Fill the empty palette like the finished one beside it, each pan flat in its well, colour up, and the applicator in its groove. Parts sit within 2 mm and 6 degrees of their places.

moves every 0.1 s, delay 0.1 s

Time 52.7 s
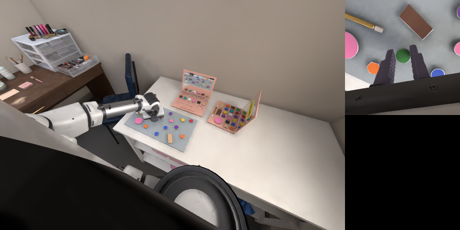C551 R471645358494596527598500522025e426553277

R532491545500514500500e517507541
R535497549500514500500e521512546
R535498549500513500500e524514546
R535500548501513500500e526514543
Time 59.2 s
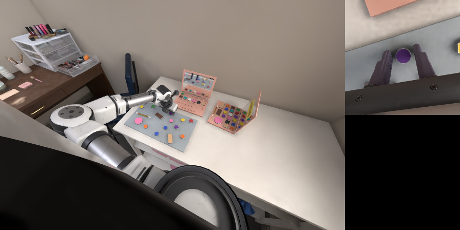C551 R496651375514596524586500449036e432567296

hold
hold
hold
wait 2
R500491500500500500495
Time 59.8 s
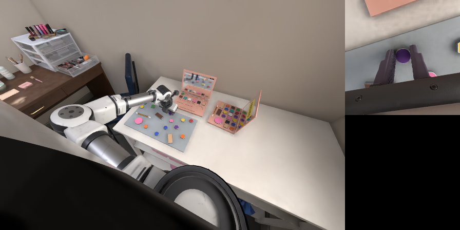C551 R496651375514596524586500449026e432567296

R501481502e502487500
R509473510
R518472521500498500500
R529480531
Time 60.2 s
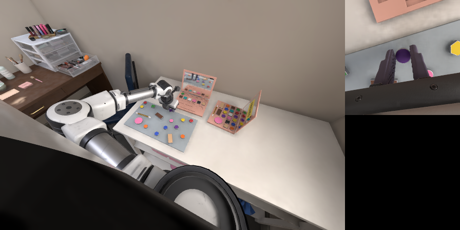C551 R498643377514596524586500449025e433563296

R536490539500498500500e532499539
R540498542500498500500e539502543
R540500543500497501500
R539503542500497501500
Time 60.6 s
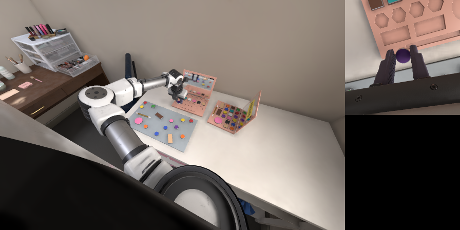C551 R512639393514596524588500452025e445563311

R539506542500498500500
R538510541500498500500e547516532
R537512539500498500500e549514528
R530512532501498500500
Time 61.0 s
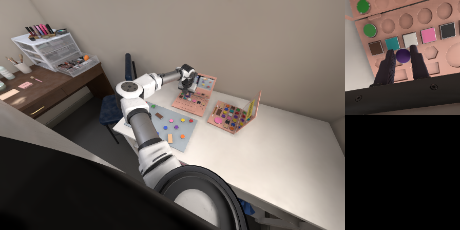C551 R528642410512596524589500455025e463569325

R521512524501498500500
R510507513
hold
hold
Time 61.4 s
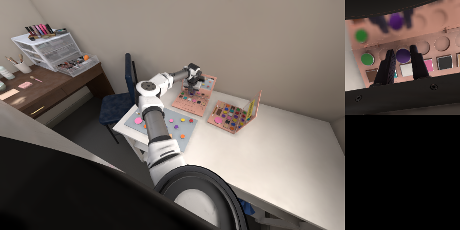C551 R536645418512596525590500457025e477573332

hold
hold
R500507500500500501500
R500513500
R500514500499500501500
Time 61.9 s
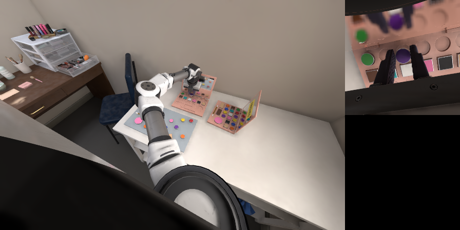C551 R535645418512596525590500457025e477573332

R500509500
R500505500
hold
hold
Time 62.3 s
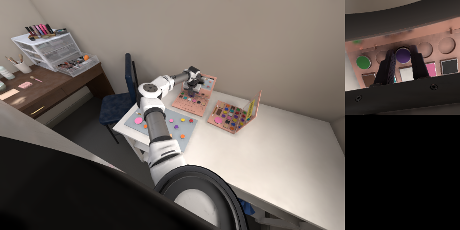C551 R536649418511596524590501457025e478576332

hold
R500501500500500500510
R500501500500500500505
hold
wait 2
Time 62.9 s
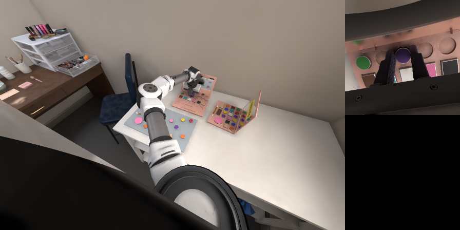C551 R536650418511596524590501457029e478576332

hold
R500499500
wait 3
R500491500
R499481499499502500506e499486499
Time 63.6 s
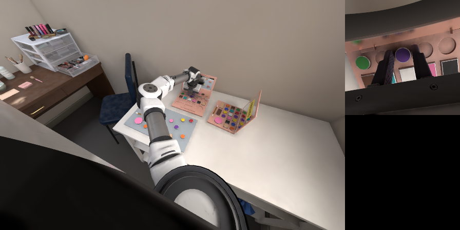C551 R536650418511596524590501457030e478576332

R495474492496510503500e498483499
R489475482491519507500
R481482469489525510500
R473493458489527512500
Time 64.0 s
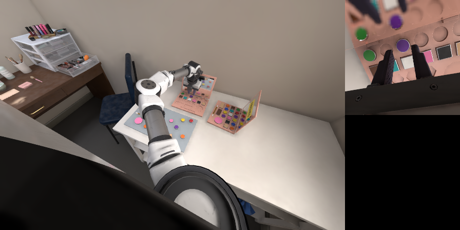C551 R534641415510598518584502445031e477571332

R469498453490528513500e476484488
R468499451490528513500e476484487
R468499451490528513500e478484487
R468501451490528513500e480484487
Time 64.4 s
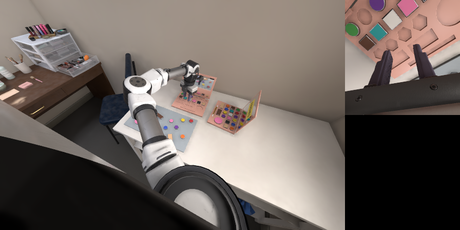C551 R522639397496600502557504418036e469565328

R468502453493528515500e480482485
R467502454496528516500e480479483
R467503456499528516500e481477482
R468503456500528517500e483475481
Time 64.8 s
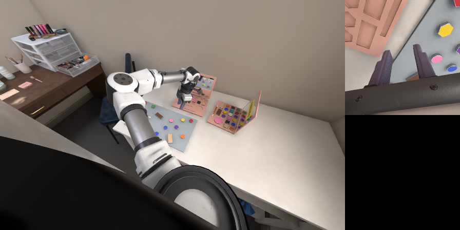C551 R510640378476597498521503402036e460558321

R469504456501528517500e484479481
R469505457501528516500e479492480
R470506459501528516500e477498480
R472508461502526515500e476507481
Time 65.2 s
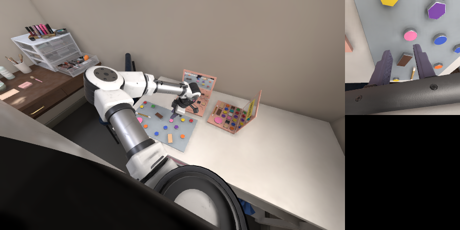C551 R496641360456589512481503402036e452550313

R478508469503522512500e482505484
R485508478503516508500
R492505489502508505500
R498502496501503502500
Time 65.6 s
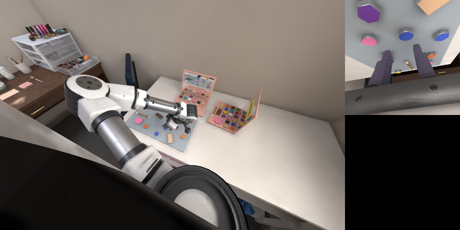C551 R487645347448580530451500413036e445551307

R500500500
hold
hold
R499505500
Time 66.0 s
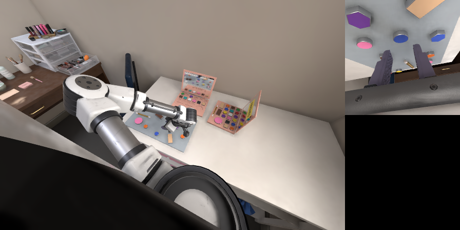C551 R486645346447579532448500414036e445551306

R498510500
R498512499
R499510499
R500506500
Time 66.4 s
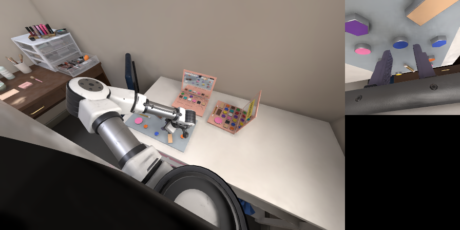C551 R486649346447579532449500414036e444553307

hold
hold
R500500500500500500487
hold
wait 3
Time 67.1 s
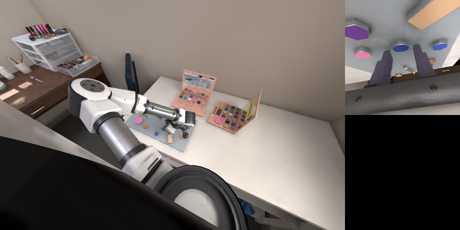C551 R486650346447579532449500414036e444554308

hold
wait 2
R500491500500500500495
R502481501500501500500
R509473509500510500500e493492489
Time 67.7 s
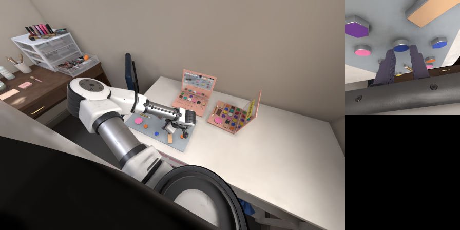C551 R486648346447579532449500414025e444554307

R518473519500519500500e493495490
R528481531501524500500
R536490538501525500500
R541496542501526500500
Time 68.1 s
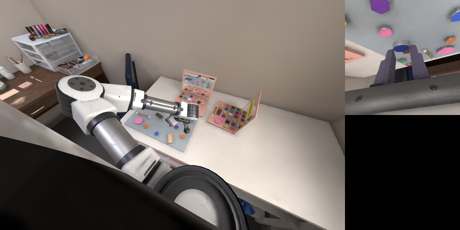C551 R494639355457579544429500430025e443550305

R542498541500526500500
R542499541501525500500
R542500540501525500500
R542501540501525500500e516503515
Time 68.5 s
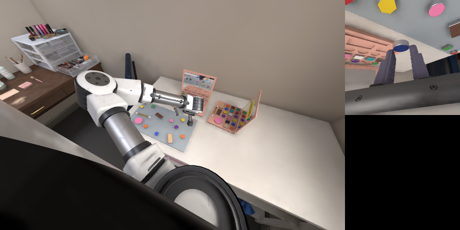C551 R511638372474579556409500459025e449551311

R542502540500526500500
R542503540500526500500
R542504539500525500500
R542505539501525500500
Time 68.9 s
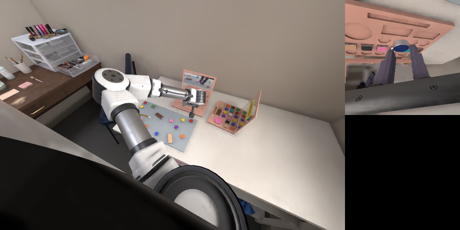C551 R527639388495579561400499493025e456553317

R542506538500525500500
R541509537500525500500
R539511535500524499500
R531512528500520499500
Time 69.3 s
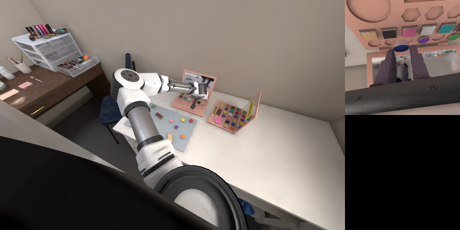C551 R544641404516579559404499527025e465557324

R522510520500514500500
R512506510500508500500
R504502504
hold
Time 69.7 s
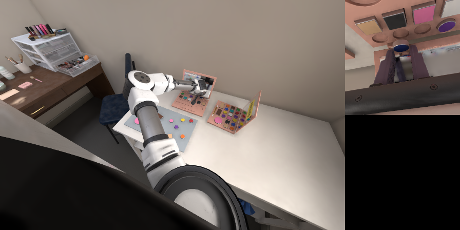C551 R552644411527579555410500544025e472561328

hold
hold
R499508500500499501500
R498514500
R498515500500499501500
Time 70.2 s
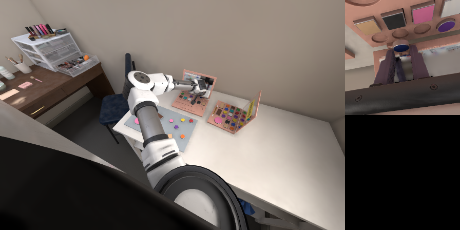C551 R552645411526579555410500543025e472562329

R499510500
R500505500
hold
hold
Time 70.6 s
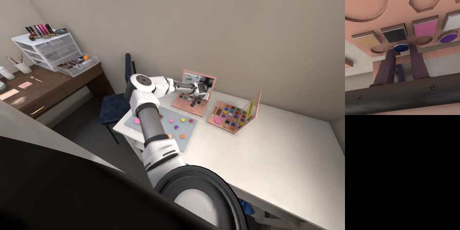C551 R551649411525579556410499543025e472565329

R500501500500500500510
R500501500500500500505
hold
hold
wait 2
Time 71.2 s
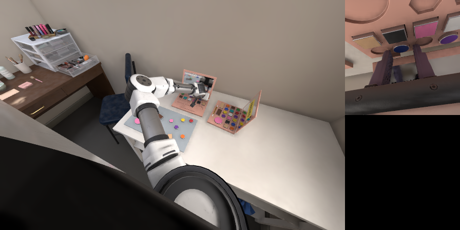C551 R551650411525579556410499543033e472565329

hold
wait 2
R500490500e501490499
R498481500500500500506
R487473500500498500500
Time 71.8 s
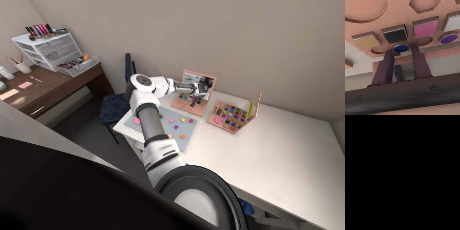C551 R551649411525579556410499543030e472564329

R472474498499495499500
R457481497500493499500
R448491496500493499500
R444498496500493500500e469490478
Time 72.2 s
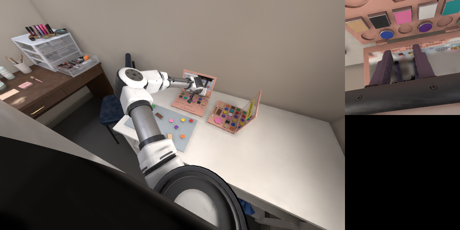C551 R542639411523579557407500537036e466556324

R444499496500494500500e471489477
R444499495500494500500
R443500495500494500500
R443501495500494500500
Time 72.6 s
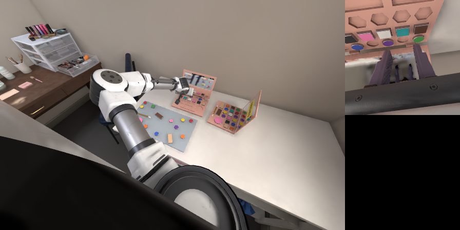C551 R519638408518579559404500529036e453553315

R443502496500493500500
R443502496500493500500
R444503495500494500500e482495478
R443504495500494500500e479503476
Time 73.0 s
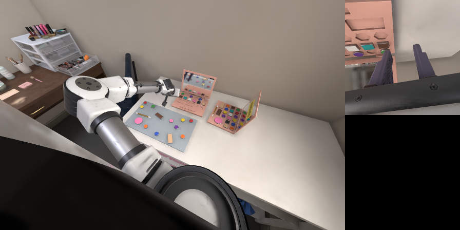C551 R496638406513579560402500520036e443552305

R443504496500494500500e477512475
R443505496500493500500e479512476
R444505496500493500500e484506478
R444507495500493501500
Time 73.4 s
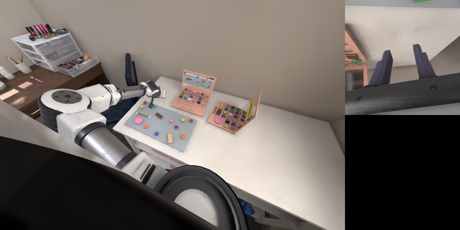C551 R473640404507579561401501511036e435554295

R446510495500494500500
R457510496500495500500
R469510497500496500500
R485506499
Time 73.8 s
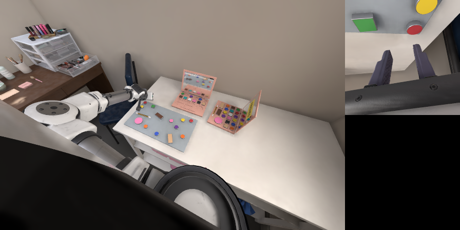C551 R452643402502579562400500503036e430557289

hold
R500500500
hold
hold
R498504500
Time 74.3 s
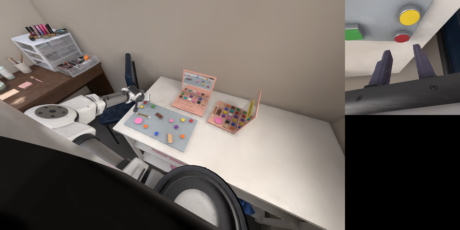C551 R448645401501579562400500501036e429558288

R497508500
R497511499
R499509500
R500506500
